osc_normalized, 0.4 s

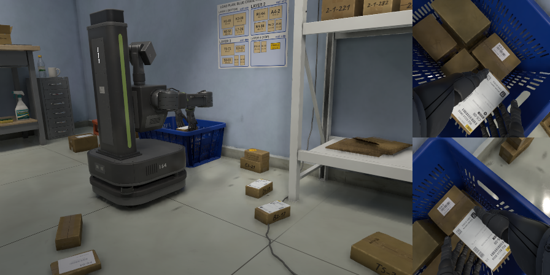R 558 179 287, 13 81 -57, 17 -58 -80, 22, tips 57 74 72, 27 105 95, 5 112 99, -17 106 95, -38 89 83. L 559 184 287, 14 -81 -56, -15 -58 80, 22, tips 58 -74 73, 26 -105 94, 5 -112 100, -17 -106 95, -38 -89 83. Base. Camera -908 -1395 673, 71 67 -22, 69 -73 -3

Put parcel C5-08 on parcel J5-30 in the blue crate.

[-0.001, 0.001, -0.303, 0.000, 0.000, 0.000, 0.53, 0.000, 0.000, 0.000, 0.000, 0.000, 0.000, -0.001, 0.004, 0.009, 0.000, 0.000, 0.000, 0.000, 0.000, 0.000, -0.003, 0.004, -0.303, 0.000, 0.000, 0.000, 0.82, 0.000, 0.000, 0.000, 0.000, 0.000, 0.000, 0.000, 0.000, 0.000, 0.000, 0.000, 0.000, 0.000, 0.000, 0.000, 0.000, 0.000, 0.000]
